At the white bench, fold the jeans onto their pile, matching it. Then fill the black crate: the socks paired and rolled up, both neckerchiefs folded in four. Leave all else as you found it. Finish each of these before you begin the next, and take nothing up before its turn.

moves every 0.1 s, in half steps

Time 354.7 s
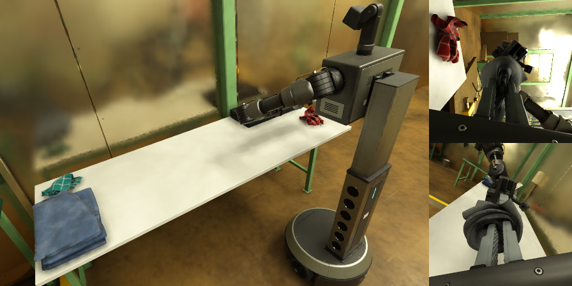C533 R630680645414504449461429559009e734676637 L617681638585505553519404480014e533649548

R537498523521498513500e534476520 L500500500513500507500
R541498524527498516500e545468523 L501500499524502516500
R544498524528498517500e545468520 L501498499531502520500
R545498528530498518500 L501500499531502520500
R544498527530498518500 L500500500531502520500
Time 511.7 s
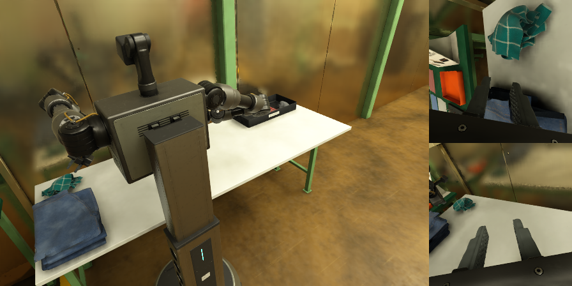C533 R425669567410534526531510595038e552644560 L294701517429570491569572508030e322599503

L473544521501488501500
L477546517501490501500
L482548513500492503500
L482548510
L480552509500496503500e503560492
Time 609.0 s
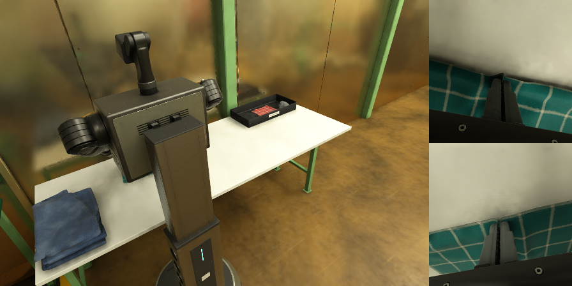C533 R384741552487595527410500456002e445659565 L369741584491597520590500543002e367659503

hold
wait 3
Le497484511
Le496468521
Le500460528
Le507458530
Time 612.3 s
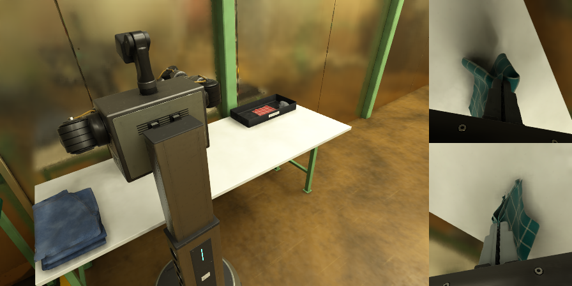C533 R388700570486595528481525405002e438605584 L354700576494596527520474595002e334636503

R496484524508474497500 L490484499508474494500e476488490
R494486528513474499500 L490486501511476497500e476490487
R492488528514476500500 L490488501513476499500e476490487
R490488530514476503500 L490488501514476497500e475488486
R487488530514474503500 L489488503514476497500e476486487
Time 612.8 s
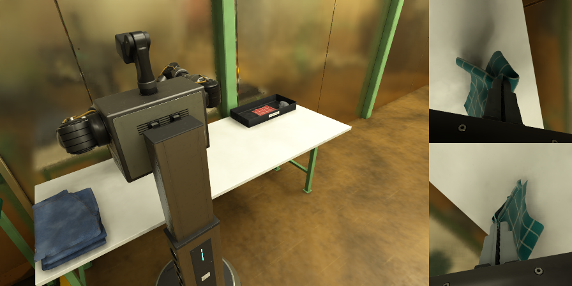C533 R386696577480592534503535406002e440601586 L351696576491593535498465594002e327633500

R484488533514474503500e520502511 L487488504514476500500e479484490
R484490535513476501500 L487490504514476500500e480484492
R483490537513476501500 L489492506516476499500e484486493
R480490537514474503500 L489492506516478499500e487490493
R479490538514474503500 L489492506514478500500e492498494
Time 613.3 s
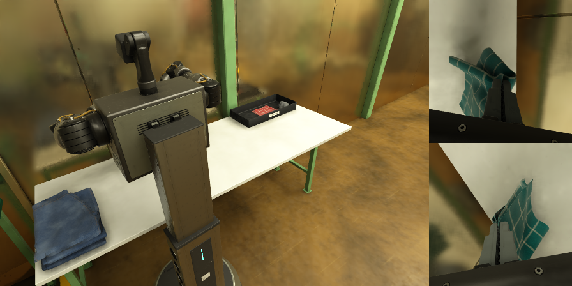C533 R381694586471587539522546414002e445601588 L348694578484588544478453586002e323630498

R479492538514476503500 L489492506514476500500
R479494538514476503500 L487494507514476500500
R476494541514474503500 L487494507516476499500
R475496540514474503500 L487496510516476499500
R477496534513478501500 L490496507513480499500
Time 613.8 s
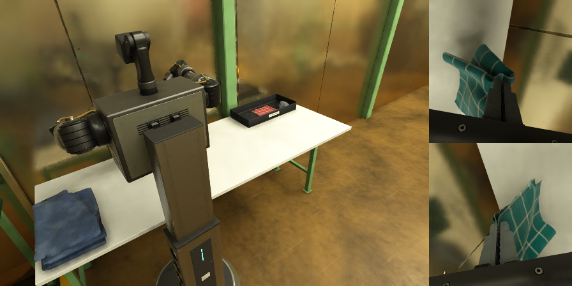C533 R375692596460582542539556427002e450601591 L345692580475582551461443573002e323632497

R489498520507488501500
L497498500503496500500
hold
hold
hold
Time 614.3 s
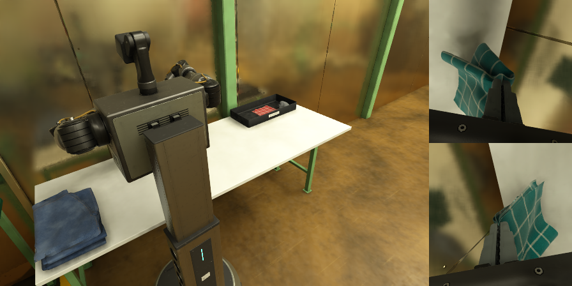C533 R374692599457580542542559431002e451601591 L344692580472581552457441569002e323633497

hold
L500500500
hold
hold
hold
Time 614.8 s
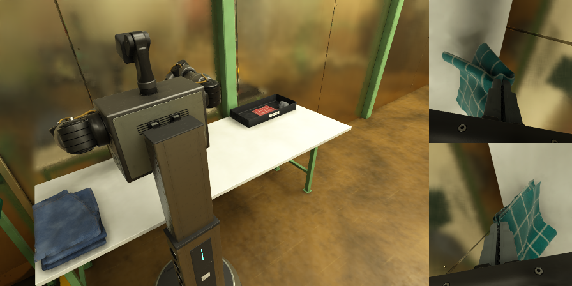C533 R374692599457580542542559431002e451601591 L344692580472581552457441569002e323633497

hold
hold
hold
hold
hold
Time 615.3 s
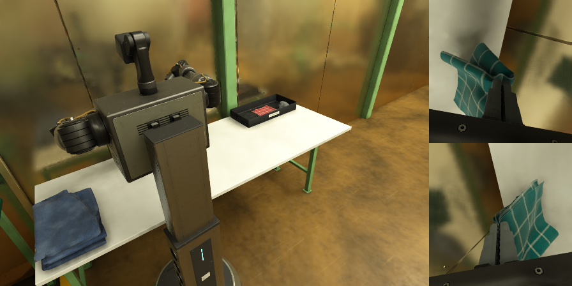C533 R374692599457580542542559431002e451601591 L344692580472581552457441569002e323633497

hold
hold
hold
hold
hold
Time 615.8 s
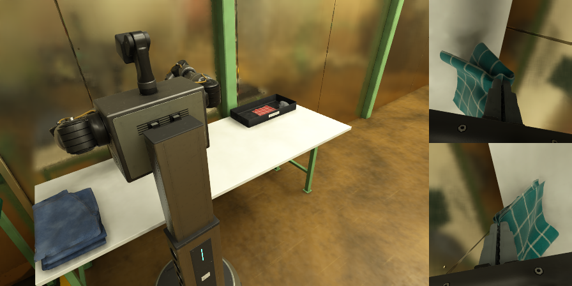C533 R374692599457580542542559431002e451601591 L344692580472581552457441569002e323633497

hold
hold
hold
hold
hold
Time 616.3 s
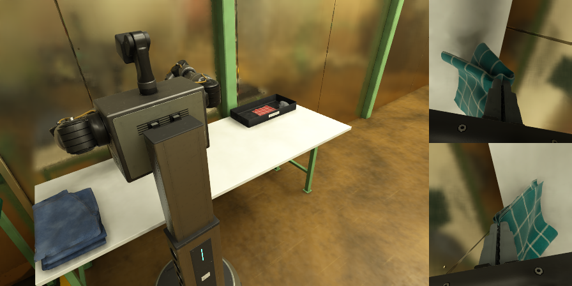C533 R374692599457580542542559431002e451601591 L344692580472581552457441569002e323633497

hold
hold
hold
R487510518 L487510518
R476520538 L476520538
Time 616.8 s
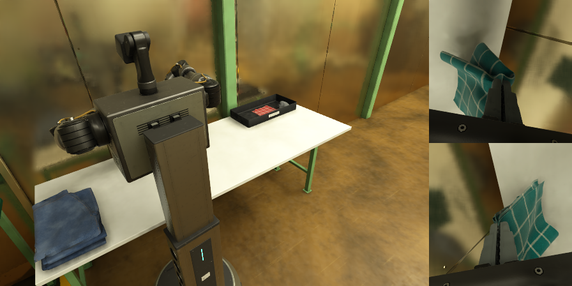C533 R373693600457580542542559431002e451601591 L344693581472581552457441569002e323633497

R470528547e484520493 L470526547
R472528545e484520493 L473528544
R476530541e482522490 L475530540
R480532534 L479532535
R480534531 L480532531
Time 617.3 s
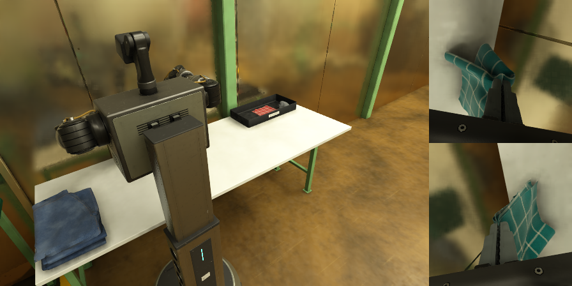C533 R366700610458580542543558431002e447607589 L337700592472581552457442569002e327633500

R486536525 L484534524
R500524500 L500524500500500500500
R517510475499500499500 L517512475499500499500
R527500459 L525502458
R528498455497500497500 L528500455496500499500
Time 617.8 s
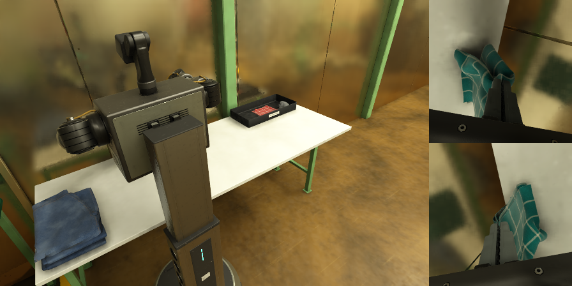C533 R367705609458581541543558430002e447611589 L338705590473581551457442569002e328636499

R530502456e513494507 L527502456496500499500
R527504459497500497500e507492504 L527504459496500499500
R527506459497500497500e507494504 L525506458497500497500
R527506459497500497500e506498503 L525506458497500497500
R527508456494500497500 L527508456496500499500
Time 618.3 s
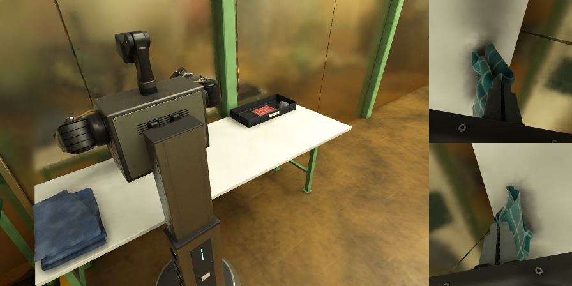C533 R374706598459583539544555429002e449610590 L345706579475583549456445571002e325640494

R528510458494500497500 L527510456494500497500e499510493
R528516458496500496500 L527516456494500497500
R528522458496500496500 L528522458494500497500
R527526456496500496500 L527526456494500497500
R528528458494500497500 L525528458494498497500
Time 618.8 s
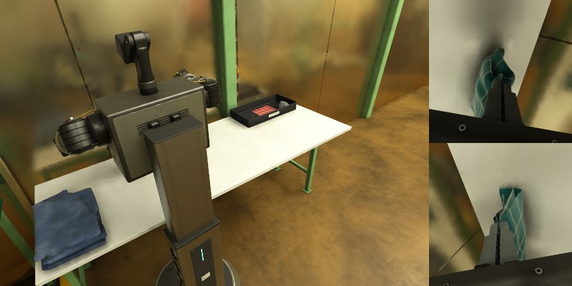C533 R381711587462585536545551427002e451613590 L352711568476586546455449573002e325644491

R528530458494500497500e500518497 L527530456494498497500
R527530459496500496500 L527530459494500497500
R527530459496500496500 L524530459494500497500
R525532460496500496500 L523532460494500497500
R524532462494500497500 L524532462494500497500
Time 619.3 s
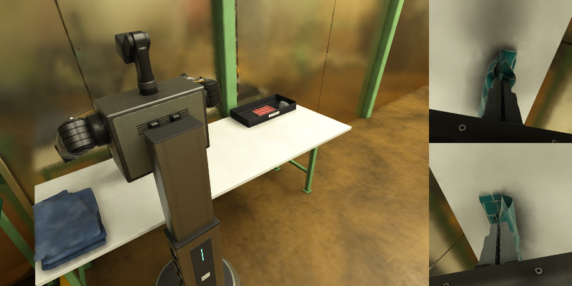C533 R388718576464588532546547425002e451619589 L358718558479588541453453575002e326650488

R525534460494500497500 L524532462494500497500
R525532463496500496500e497522494 L524532462496500496500
R524532465496500496500e494522492 L524534462496500496500
R521532465496500496500e497526492 L521534462494500497500
R523532463e499526493 L520532463
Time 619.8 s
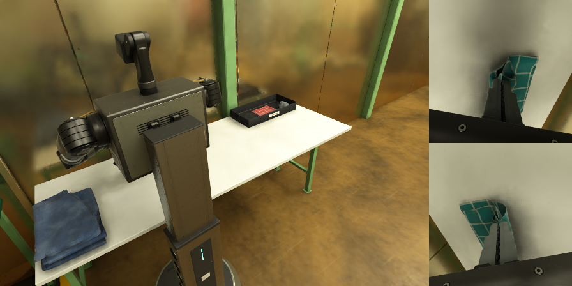C533 R394727567466590528548542423002e450626587 L364727548481591538452458577002e328657484

R523528466499498499500e501526493 L520528466
R523526466e513536493 L523526466499500499500
R521524467499500499500e521544493 L521524467
R518520470 L518520470
R513514482 L511512480
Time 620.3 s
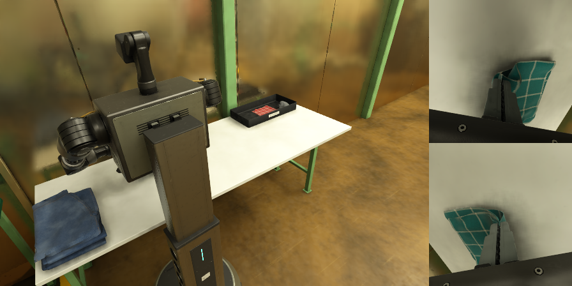C533 R399733558467591527548540422002e453635585 L369733540482591537452459578002e329661480

hold
R501500499500500500500
hold
hold
hold
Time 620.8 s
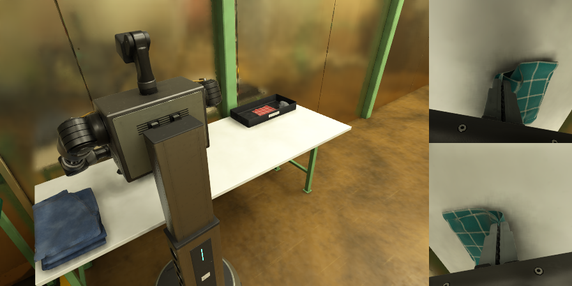C533 R399734557467590527548541422002e453636585 L370734539482591537452459578002e329662479

R497480506501500501500 L497478506501500501500e499490513
R494458514504500501500 L493458513506500503500e496474527
R492446520506500503500 L489446520506498503500e492458540
R489444523506500503500 L487444521504498504500e492448545
R484442524506500503500 L486442523504500504500e489436548
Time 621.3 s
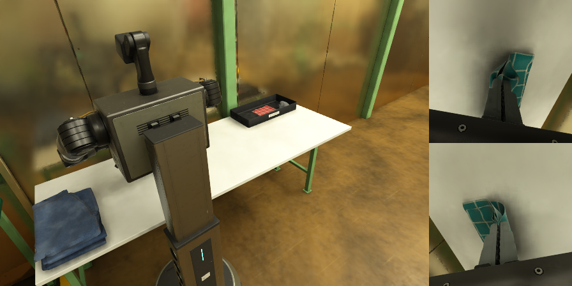C533 R397723561465589530547544424002e453629587 L368723543480589540453455576002e328655486

R483442525506500503500 L483442523504500504500e485426550
R480442525507500504500 L480440525504500504500e483418548
R477438528507500504500 L476438530506500506500e486412545
R475436531508500503500 L472436534506500506500e483406540
R472436537508502503500 L469436537507498504500e483404534
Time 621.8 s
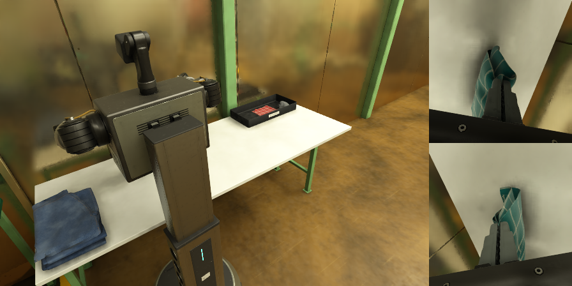C533 R392707569462585535546551427002e450617589 L362707551476586545455449573002e324634497

R468434538508502506500 L466432537507498504500e486402528
R468434538508500506500 L468432535507500504500e492402523
R468432535507498504500 L469432534507498504500e496398521
R469430531506498503500 L470430527506496503500e500396517
R469430526504496501500 L469430520503496503500e500398511
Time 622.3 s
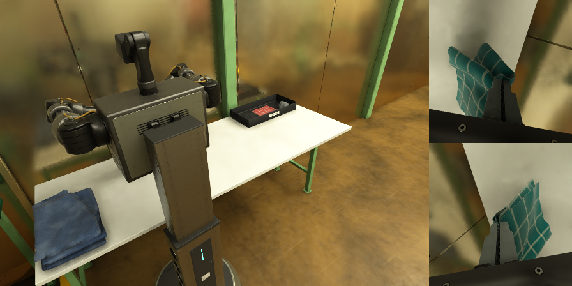C533 R384692577458582539544556430002e449604591 L355692558473582550456443569002e322608503

R465428521504494501500 L466428514503496503500e497408503
R460428517504494501500 L465426510503494503500e494416492
R462430513504496501500 L463430506503494503500e496422490
R476456507 L476456501e499446493
R492482503501498501500 L492482500e500478497
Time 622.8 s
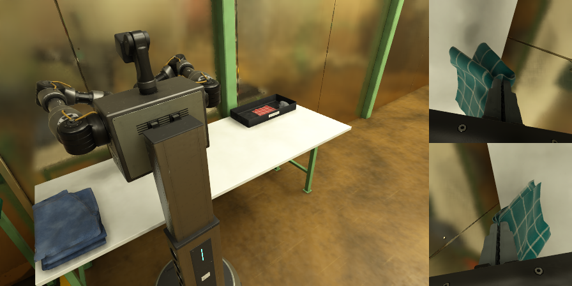C533 R375675581456580540546558433002e448592590 L347675561470581551454441567002e321588502

Le504492501
hold
hold
hold
hold
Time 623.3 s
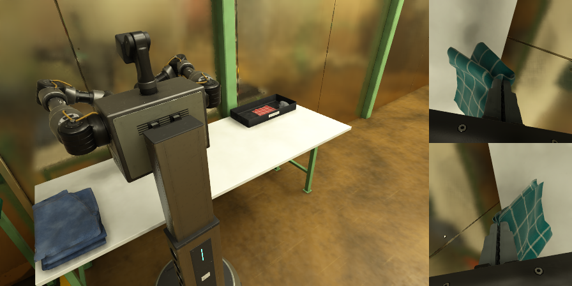C533 R375675581455580540546559434002e449592590 L347675561470581550454441567002e322587502

L499500499
hold
hold
hold
B498500500
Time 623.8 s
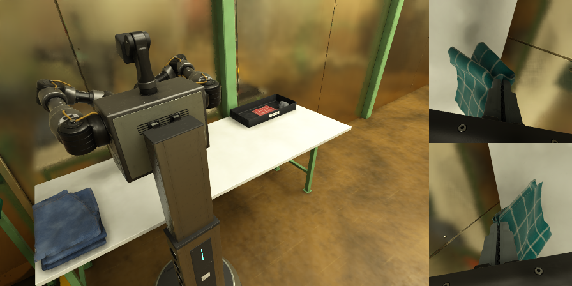C533 R375675581455580540546559434002e448592590 L347675561470581550454441567002e322587502

B488500500
B472500500
B459500501
B453500501
B457500501
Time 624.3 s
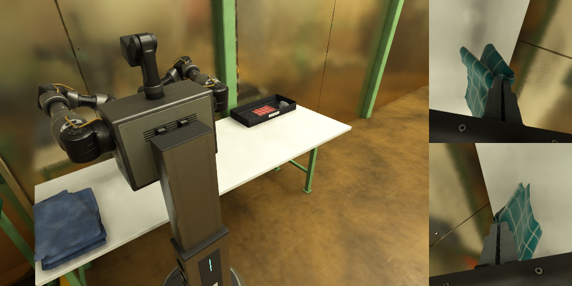C533 R386675566455580539547559434002e457592577 L357675546470581550454441567002e331587489

B466500500
B481500500
B495500498
B502500493
B502500486
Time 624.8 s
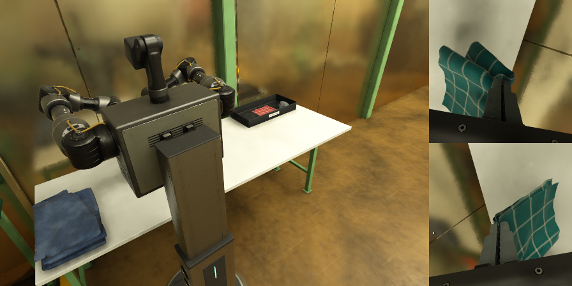C533 R390676562456580540546558433002e464592569 L361676543471581550455442567002e336587482

B500500479
B499500472
L508494494 B499500466
B500500460
R497506508 B501500455
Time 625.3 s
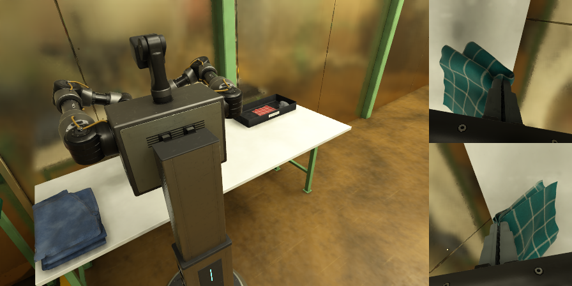C533 R408675568461580546537559428002e479592568 L377675552477581554464441572002e343587495

R500504506 B501500449
B500500444
B500500439
R506496497500502500500 L504496496 B500500434
B500500431
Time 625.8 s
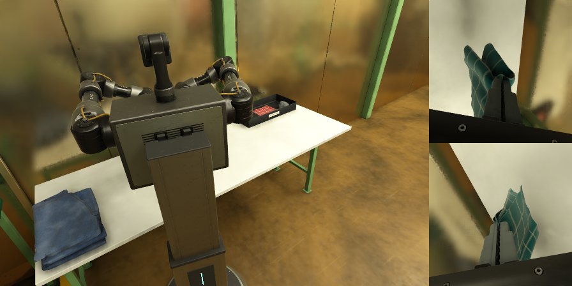C533 R441675576472580553519559421002e508592561 L407675568489581558481441578002e360587519

B500500427
L499500501 B500500424
L501498499 B500500421
B500500419
B500500417
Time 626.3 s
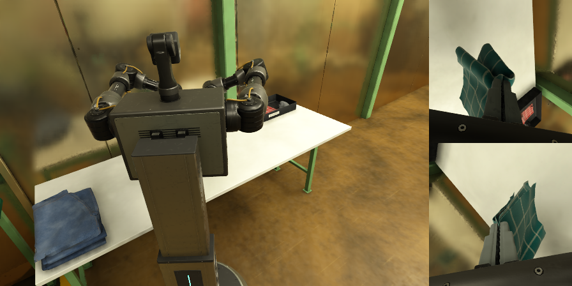C533 R484675576489580559495559419002e543592541 L449675578507581559505441581002e389587544

R501498499 B500500416
B500500416
B500500415
B500500415
B500500417
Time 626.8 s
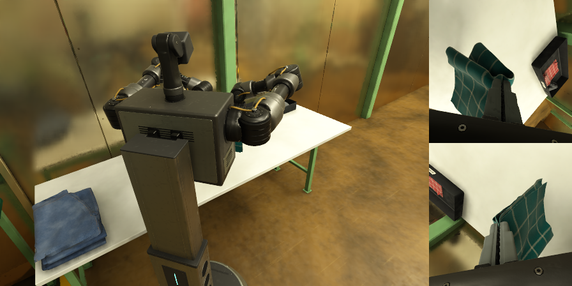C533 R528675561508580559470559425002e573592509 L496675573525581553530441575002e428587560

B500500417
B500500420
R499500499 B500500423
B500500425
B500500429
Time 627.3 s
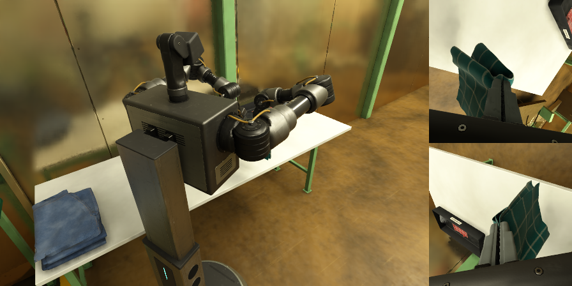C533 R560675537524580555451559435002e591592471 L532675558538581545549441564002e468587564

B500500434
B500500438
B500500441
B500500446
B500500453
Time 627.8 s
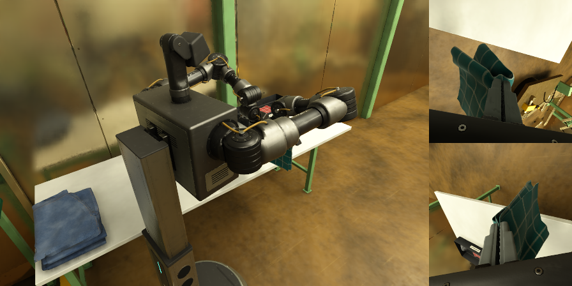C533 R582675511536580548438559448002e597592439 L560675538548581535562441551002e498587558

R499500501 B500500459
L497500503 B500500464
B500500470
R499498501 L497500503 B500500477
B500500483
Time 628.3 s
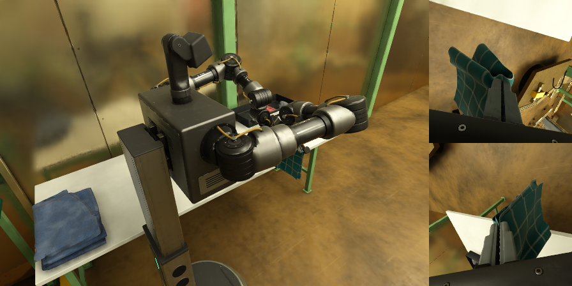C533 R591675494542580543431559457002e596592422 L573675524552581528569441543002e514587552

R499498501 L497498503 B500500490
R499500501
B503500500
R499500501 L499500501 B508500500
B513500500
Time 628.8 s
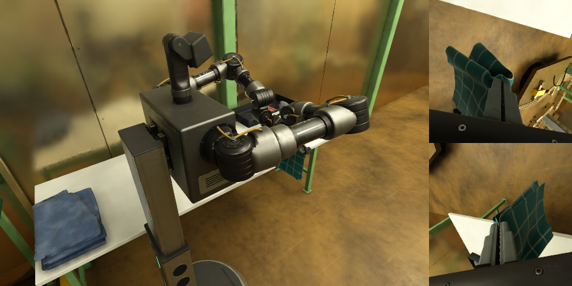C533 R593675494543580542431559458002e597592421 L575675524553581527569441542002e517587552

B518500500
B524500501
B529500500
B534500500
B539500500
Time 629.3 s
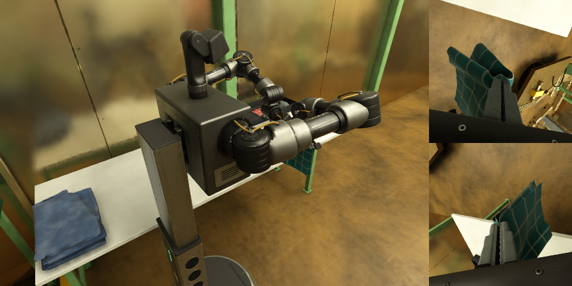C533 R606675502543580542431559458002e609592428 L588675532552581527569441542002e529587559

B543500500
B547500500
B550500500
B554500499
B558500499
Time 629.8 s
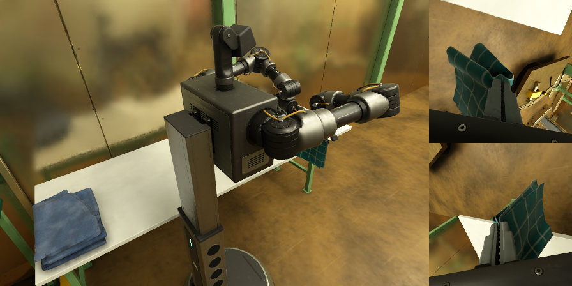C533 R629675516543580542431559458002e631592441 L611675546552581527569441542002e551587573

B561500500
L501502501 B563500500
B565500499
B567500499
B569500500
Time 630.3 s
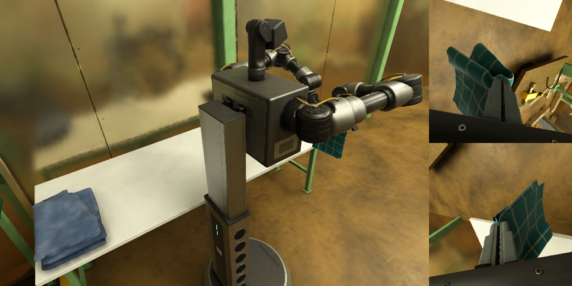C533 R660675534543580542431559458002e661592459 L642675564552581527569441542002e581587591

B570500500
B571500500
B570500499
B571500499
B570500499
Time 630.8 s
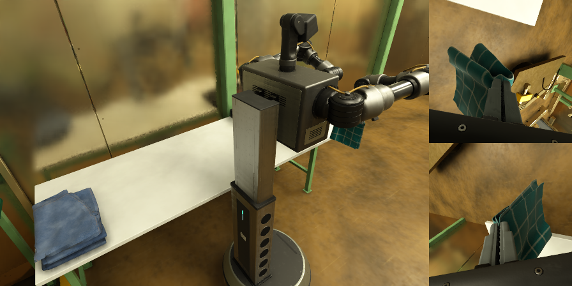C533 R693675554542580542430558458002e694592479 L675675584552581527569441541002e615587611

B568500500
B568500500
B565500500
B564500499
B562500499
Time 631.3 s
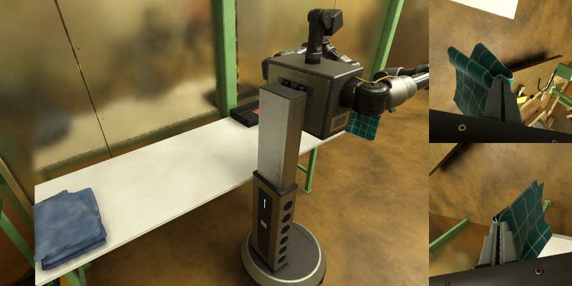C533 R721675571543580542430558458002e725592498 L703675601552581527569441541002e646587630

B559500500
B554500500
B550500500
B548500499
B544500500
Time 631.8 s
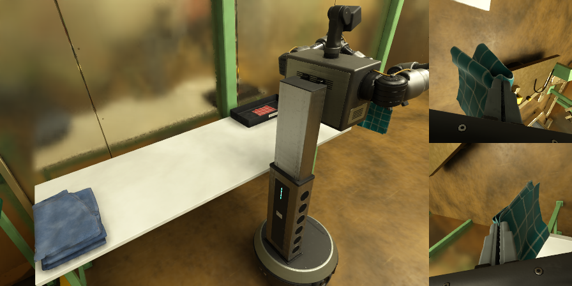C533 R748675587543580542430559459002e750592513 L730675617552581527569441541002e671587645

B539500500
B534500500
B529500499
B524500500
B519500500
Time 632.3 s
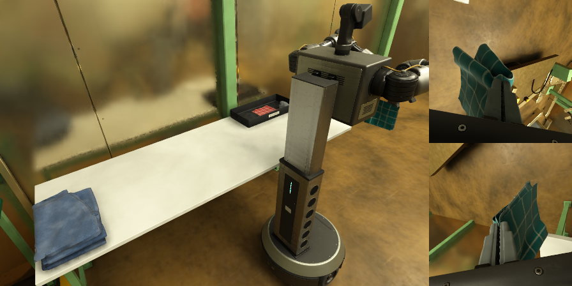C533 R762675596543580542430558458002e765592522 L745675626552581527570441541002e686587654

B514500500
B509500500
hold
B501500503
B502500509
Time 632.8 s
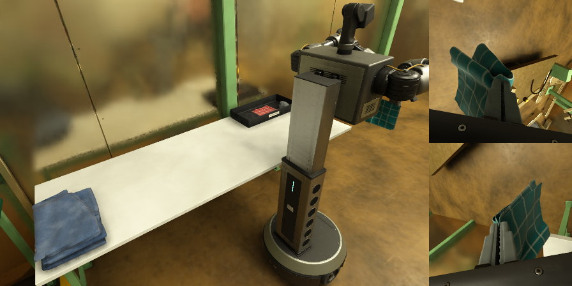C533 R765675598542580542431559458002e769592524 L747675628552581527569441542002e690587657

B504500517
B505500524
R503502506 L500502506 B507500530
B509500536
R499500501 B511500542
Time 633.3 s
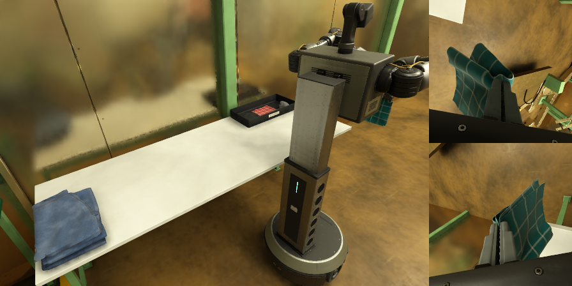C533 R761675614538580546435559451002e772592539 L739675642549581533564441549002e681587663

R497500500 B512500549
L499500501 B513500554
R499500501500498500500 L499500504 B514500559
B515501564
B516501569
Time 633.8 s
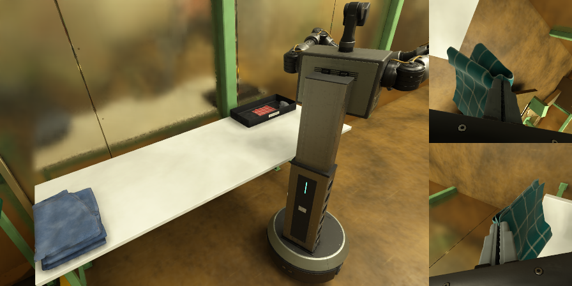C533 R746675645526580554448559438002e775593573 L720675668541581543552441562002e659587675

R499498501 L497500500500498500500 B518501572
B519501574
B519501578
L499500501 B519501580
B520501583
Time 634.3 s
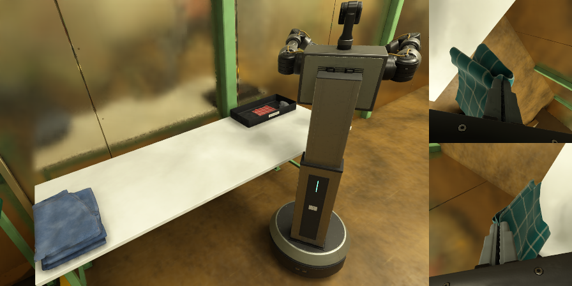C533 R719675680509580559468559425002e767592618 L687675694526581553532441574002e627587684

B521502585
R497500500 B521502586
B521502586
B520502583
B520502584
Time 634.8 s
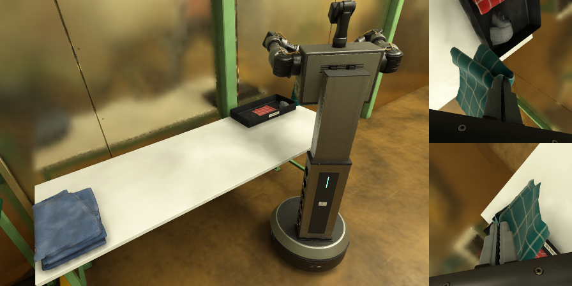C533 R677675708490580559493558419002e742593664 L642675711508581558507441581002e589587682

B520502581
B520502581
B519502577
B518502573
B518501570
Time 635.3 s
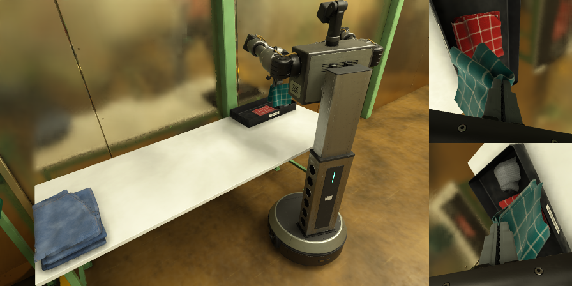C533 R633675720474580553517558421002e708593698 L599675713491581558483441579002e556587669

R503498497 B517501566
B515501563
B514501559
B513501553
L501498499 B512501548
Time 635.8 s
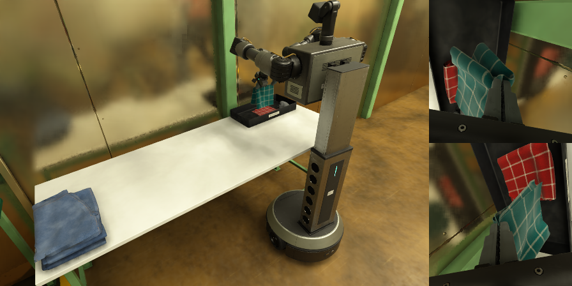C533 R599675721462580546535559427002e675593716 L567675706478581555466441573002e534587653

R503500500 B510501541
B508501535
B507501528
R504498499 L503498500 B506501522
B504501516
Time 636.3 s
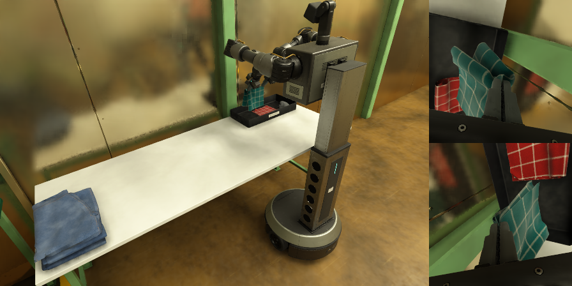C533 R582675718457580542543559431002e656593723 L552675700472581552458441569002e524587643

R503500503 L501500501 B502501509
R504498501 L503500500
hold
hold
hold
